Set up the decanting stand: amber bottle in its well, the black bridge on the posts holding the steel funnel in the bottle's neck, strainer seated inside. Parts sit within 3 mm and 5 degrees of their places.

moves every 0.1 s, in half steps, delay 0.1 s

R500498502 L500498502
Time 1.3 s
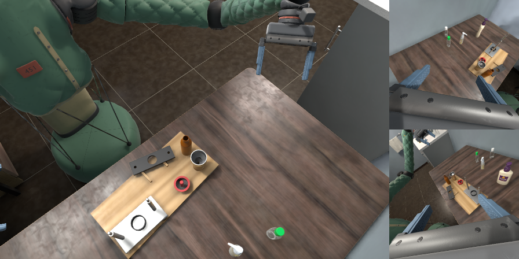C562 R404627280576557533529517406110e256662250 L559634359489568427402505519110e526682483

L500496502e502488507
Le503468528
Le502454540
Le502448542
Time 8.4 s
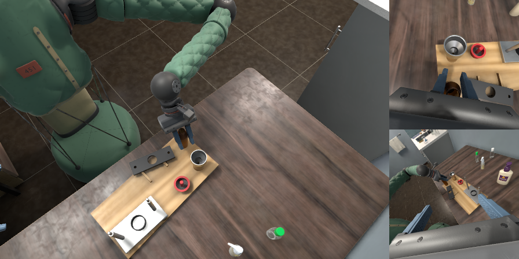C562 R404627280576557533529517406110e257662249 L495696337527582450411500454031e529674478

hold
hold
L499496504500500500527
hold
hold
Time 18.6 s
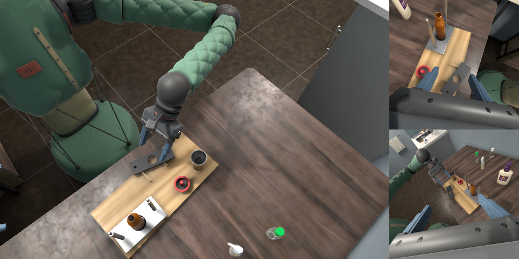C562 R404627280576557533529517406110e257662249 L469677324463582456424501565071e531670460

L512542534502540500500
L506548526502540499500
L497554518500536498500
L491562512500532500500
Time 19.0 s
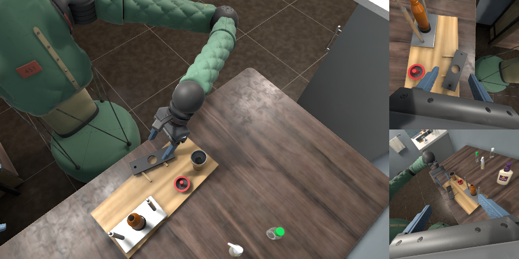C562 R404627280576557533529517406110e257662249 L471687330453582469446501584071e530675464

L490554506500522500500
L491536502
L494518500
hold
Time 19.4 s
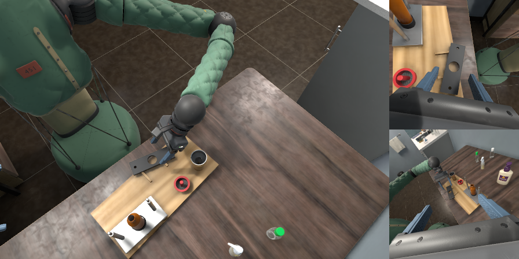C562 R404628280576557533529517406110e257662249 L470697331449582476458501591071e529681463

L500500502
hold
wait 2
L496504501
L488512497
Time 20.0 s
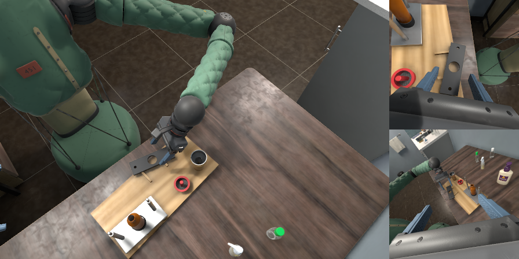C562 R404628280576557533529517406110e257662249 L470698331449583475457501590071e528681463

L481526493
L478534490500502498500
L479532493
L483524496
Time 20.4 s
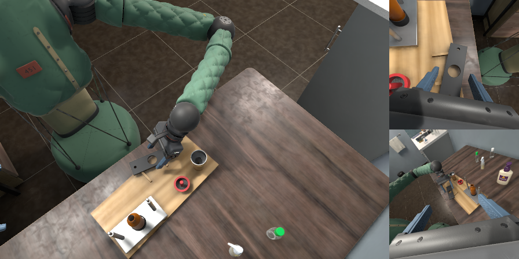C562 R404628280576557533529517406110e257662249 L466704329450583476458501591071e528684461

L488516497
L492512498
L496504499
L498500501
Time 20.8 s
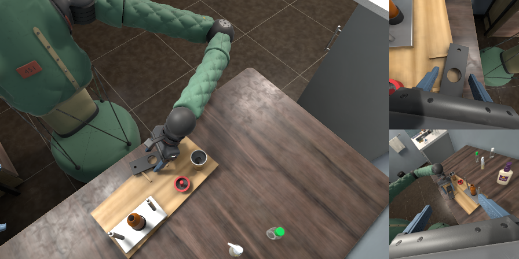C562 R404627280576557533529517406110e257662249 L464708328450583476458501591071e527686459

hold
L499498504500500500471
hold
hold
hold
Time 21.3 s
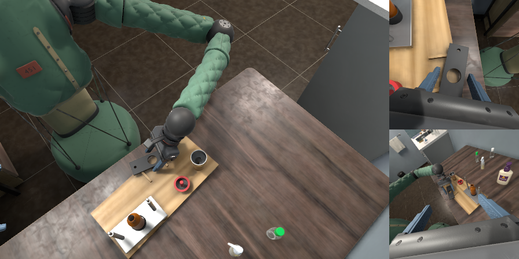C562 R404628280576557533529517406110e257662249 L463708328450583476458501591054e527687459

hold
hold
L501496502500500500493
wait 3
L500486502
L500472502
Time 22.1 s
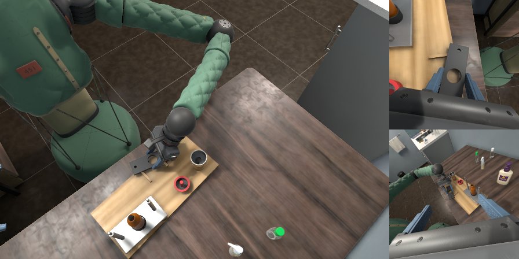C562 R404628280576557533529517406110e257662249 L463708328450583476458500591049e527687459

L499448498498498500500
L498428493500494500500e509468480
L497408481500490502500e510458468
L496396466500488502500
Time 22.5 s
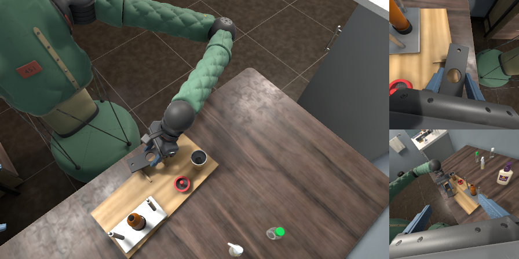C562 R404628280576557533529517406110e257662249 L463696327450583475456500590049e528682457

L494396449500486500500
L490406435500486500500
L489418423500484500500
L487426412498484500500
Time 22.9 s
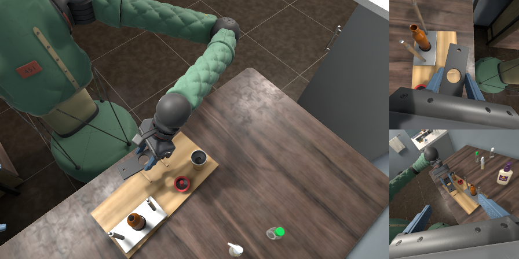C562 R404628280576557533529517406110e257662249 L462676315453583470447500585049e530672445

L488438404498484500500
L487452400500484500500
L486468395500484500500
L485484397498486500500
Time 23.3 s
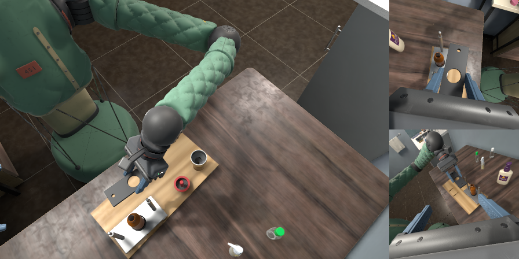C562 R404628280576557533529517406110e257662249 L459665294456583466438499578049e527664425

L489504415498490500500
L492518434498492500500
L496524466
L499520489
